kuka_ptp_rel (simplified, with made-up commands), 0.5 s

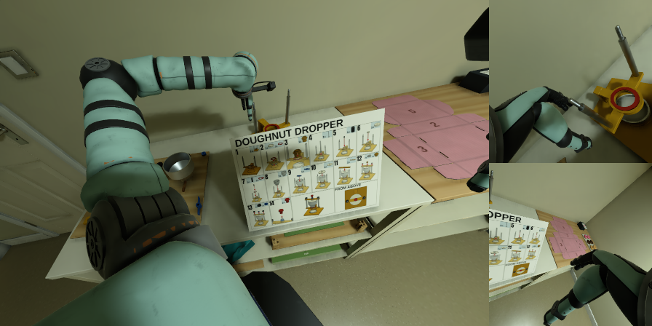R joints 143 48 -86 112 -113 99 -116, 405 10 372, 0 0 -100, 100 0 0, 81, tips 13 -10 103, 18 89 104, 3 90 105. L joints -34 113 40 107 96 -91 118, 450 520 211, 2 2 -100, -49 -87 -3, 62, tips 13 -3 105, 17 -78 106, 3 -79 105. Torso joints 210. Base. Head 52 41. Camera 129 68 531, 34 59 -73, 78 -61 -13

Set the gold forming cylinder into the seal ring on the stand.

R: PTP_REL {A1 -0.03, A2 0.11, A3 0.01, A4 0.08, A5 -0.01, A6 -0.02, A7 0.00}
L: PTP_REL {A1 -1.01, A2 -21.39, A3 8.91, A4 7.57, A5 4.03, A6 -27.81, A7 15.95}
L: GRIP(62.2)
L: SET_thumb({thumb_x 0.0, thumb_y 1.5, thumb_z 0.1})
L: SET_index({index_x -0.1, index_y 1.6, index_z -0.8})
L: SET_middle({middle_x 0.2, middle_y 1.6, middle_z -0.1})
